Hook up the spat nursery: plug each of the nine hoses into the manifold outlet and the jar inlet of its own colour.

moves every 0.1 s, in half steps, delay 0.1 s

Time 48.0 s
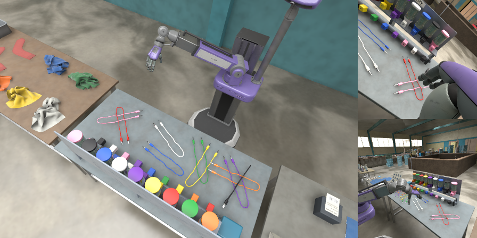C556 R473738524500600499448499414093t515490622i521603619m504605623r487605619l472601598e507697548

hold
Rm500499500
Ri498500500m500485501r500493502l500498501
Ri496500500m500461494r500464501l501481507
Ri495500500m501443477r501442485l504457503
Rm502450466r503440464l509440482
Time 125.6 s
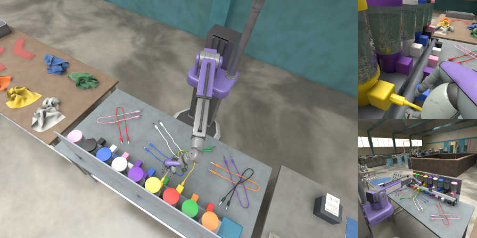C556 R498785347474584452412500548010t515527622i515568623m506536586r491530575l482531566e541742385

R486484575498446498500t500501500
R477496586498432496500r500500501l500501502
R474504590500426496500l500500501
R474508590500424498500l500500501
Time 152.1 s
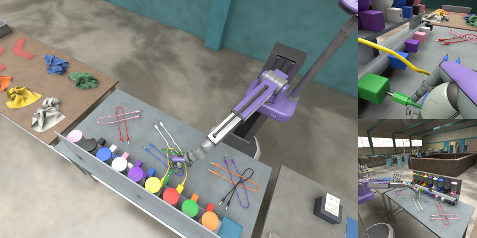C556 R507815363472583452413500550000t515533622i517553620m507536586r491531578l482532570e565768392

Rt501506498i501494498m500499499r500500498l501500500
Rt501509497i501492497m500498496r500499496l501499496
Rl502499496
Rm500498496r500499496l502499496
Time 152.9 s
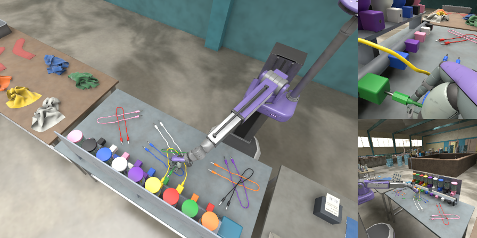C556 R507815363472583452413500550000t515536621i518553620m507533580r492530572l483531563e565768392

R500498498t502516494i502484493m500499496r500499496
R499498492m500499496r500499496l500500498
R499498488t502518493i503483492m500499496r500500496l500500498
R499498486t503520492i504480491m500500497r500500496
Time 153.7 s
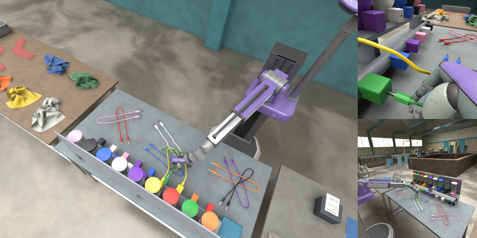C556 R507814362472584453414500550000t512538621i517553620m507532571r492528565l483531557e565768390

R495502469t507526487
R493502467i506471484
R491502467
R489500467
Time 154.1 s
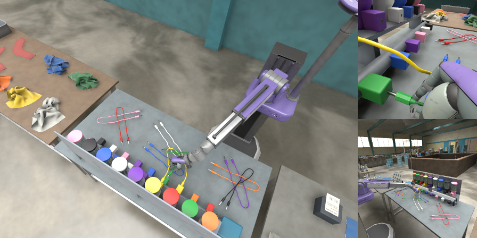C556 R507814362472584454414500551000t511539620i517553620m507533570r492528565l483531556e564768389

R487498467
hold
R495498467
R497498468
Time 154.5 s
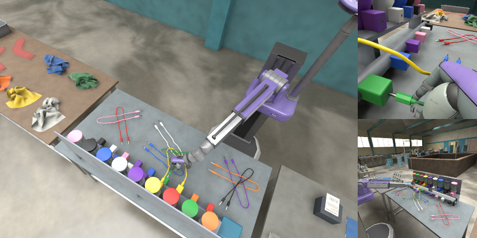C556 R506814362472584454414500551000t511540620i517554620m507533570r492528565l483531556e564768389

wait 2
R497498468t508526486i507468482
R499500466
R499500464i507467482
R499504464
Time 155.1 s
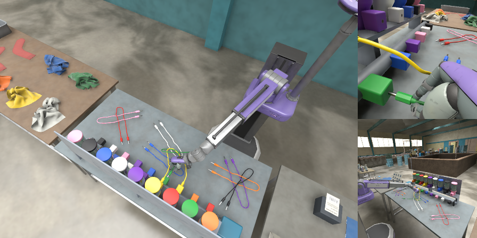C556 R507814361472584454414500551000t510541620i517555621m507533570r492528565l483531556e564768388

R495504465
R491504467
R489502469
R490496477
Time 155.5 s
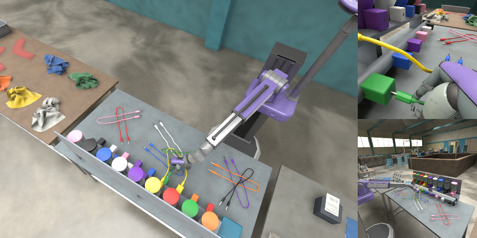C556 R506815360472584454414500551000t510542620i517554621m507533570r492528565l483531556e564769388

R492492473
R494492471
R497490468
R499492466
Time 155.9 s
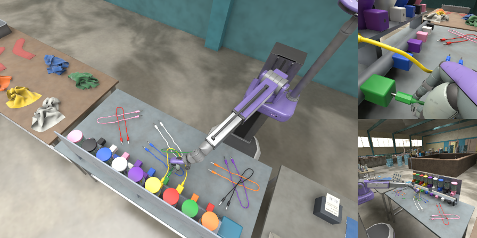C556 R505815360472584454414500551000t510541620i517554621m507533570r492528565l483531556e563768388

R501494466
R499496468
R495496467
hold
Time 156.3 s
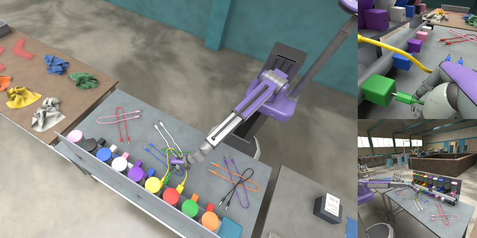C556 R506815360472584454414500551000t510541620i517555621m507533570r492528565l483531556e563768387

hold
R497496468t509527485i507466480
R499496466t509528484i508465479
R503496462
R503498464
R501502466
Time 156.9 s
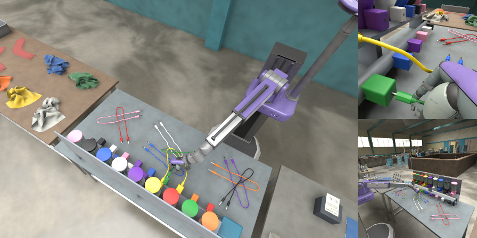C556 R506815360472584454414500551000t510543619i517556621m507533570r492528565l483531556e563768387

R493502467
R488500471i508463479
R484496475
R485492483
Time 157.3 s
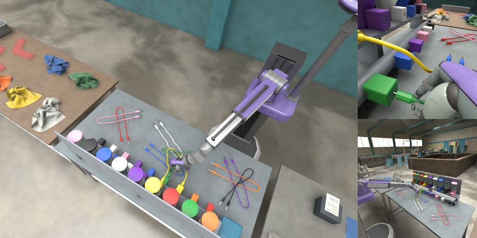C556 R505816359472584453414500551000t510543619i517555621m507533570r492528565l483531556e562769386

R491488483
R496486478
R500484472
R505486468t510528484
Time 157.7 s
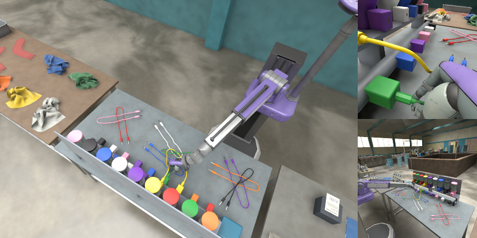C556 R504815358473584453414500551000t510542620i517554620m507533570r492528565l483531556e561769386

R507488466
R505490466
R501492468
R495494469
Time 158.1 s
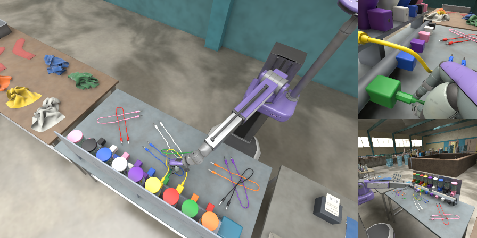C556 R504815358472584454414500551000t510543619i517555621m507533570r492528565l483531556e562769385

R493494469
R493492467
hold
hold
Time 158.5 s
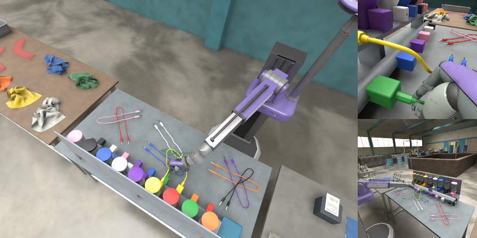C556 R504815358472584454414500551000t510543619i517555621m507533570r492528565l483531556e561769385

R499496484500498500500t509525486i507466481m500500501l500500501
R498492476498496502500t508513493i504480491m500500505r500500503l500501504
R500490480t506495500i500501500m500500509r499502510l500501511
R503488486t505486503i498512502m500503514r499502509l499501509
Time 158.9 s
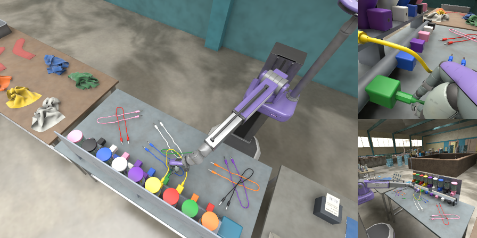C556 R504816358472584454414500552000t510543619i517555621m507533571r492528566l483531557e561769385

R506486499t506485503i498512502r500501505
R507480511i499510501r500501503l500500502
R512470525500496500500t500496500i499505500m499502504r500501503l500501502
R520456530500494500500r500501503l500501505
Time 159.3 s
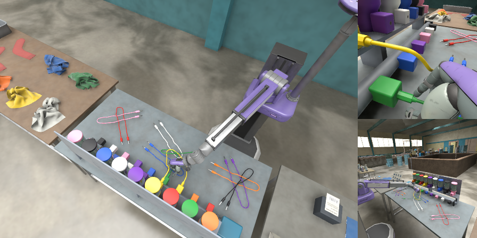C556 R505814358472584453413500550009t515528622i515568623m507535585r492530575l482532566e563767387

R530438531500488500500
R542424528500480500500i500500501
R554412525500466500500i500498500
R567412520500454498500i500497500
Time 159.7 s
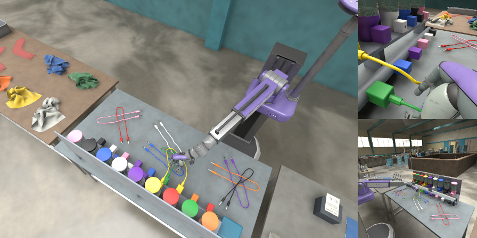C556 R511803363476584451410500543011t515528622i515571623m506537587r492531578l482532570e568757395

R577426518498446498500i500497500
R585446517498440498500
R591476520498434498500i500499500
R597498518500430496500
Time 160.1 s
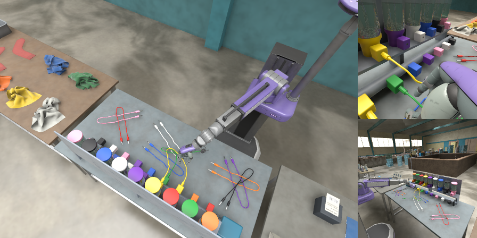C556 R526788366495584445401501510010t515528622i515568623m506537587r492531578l482532570e576745410

R599514518500428496500
R601522516500426496500
R601528514498424496500
R603536515498424496500
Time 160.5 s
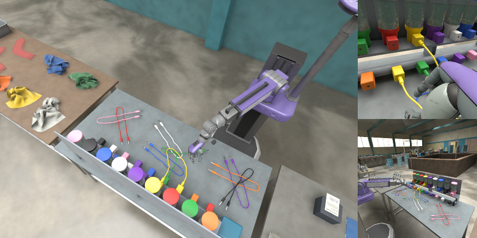C556 R546790370521584450407502464009t515527622i515567623m506537587r492531578l482532570e581745422

R603540515500426496500
R605544515502424496500
R605536513502424496500
R605528513502424496500
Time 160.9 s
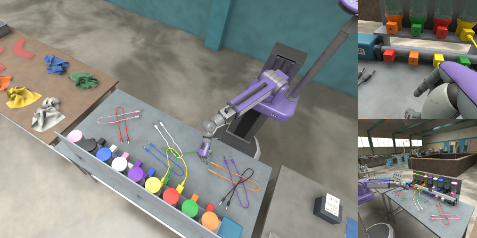C556 R568797373544584468436503423009t515527622i515567623m506537587r492531578l482532570e582751426

R607518515502424496500
R605510515502426496500
R597504512504432496500
R588500509504438496500
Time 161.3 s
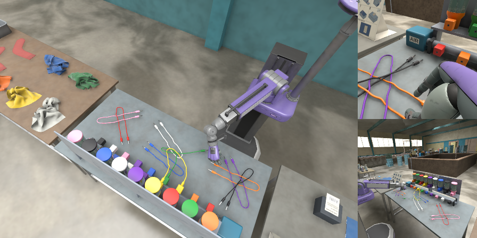C556 R589801376554584493481504402009t515527622i515567623m506537587r492531578l482532570e584754421

R568498508504454496500
R546498506502468498500
R522500504
R508500503500494498500
